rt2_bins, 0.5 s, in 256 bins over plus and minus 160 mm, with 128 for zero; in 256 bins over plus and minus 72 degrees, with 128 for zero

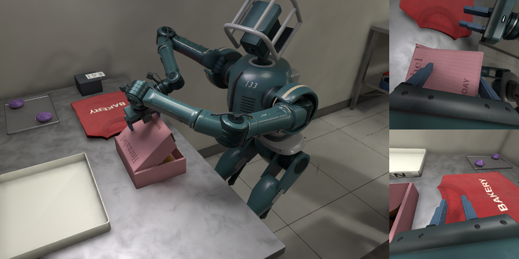R 477 -247 952, 86 -19 -47, -7 -96 26, 34. L 500 -58 995, -23 -51 -83, -97 3 25, 96. Base. Camera 818 864 1596, -41 -72 -55, -87 49 1

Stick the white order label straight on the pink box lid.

0 125 36 134 99 136 142 171 118 129 114 127 110 127 36 128 128 128
